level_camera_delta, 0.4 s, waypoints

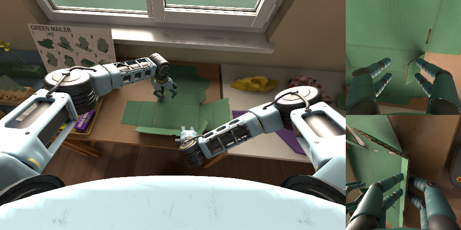R 63 621 225, 1 82 57, -2 57 -82, 0, tips 19 -5 130, 19 8 130, -19 6 130, -19 -7 130. L -35 610 451, 9 99 12, -100 9 4, 49, tips 18 32 131, 19 -33 131, -19 -33 131, -19 33 132. Base. Head 0 62. Camera 1444, 0 88 47, 100 0 0

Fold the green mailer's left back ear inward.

R499500500500499501500t500511495i500482490m500480488r500517491 L472479500500500500499t499499500i500500500m500499500r500500500 B500500500 E499500
